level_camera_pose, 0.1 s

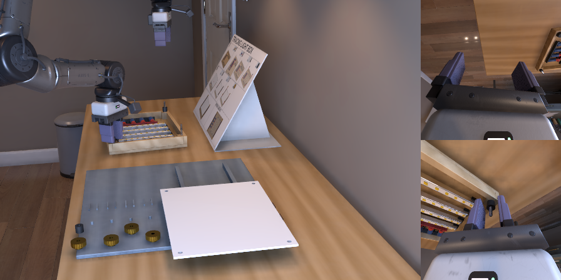R -283 469 1491, 0 100 0, -47 0 -89, 27. L -178 291 2057, 0 100 0, -9 0 -100, 94. Base. Camera 521, -1 31 95, 100 3 0
R429617623500600500453500411027 L456573764500600500491500400094 B500500500

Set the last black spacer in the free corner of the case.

R429612622
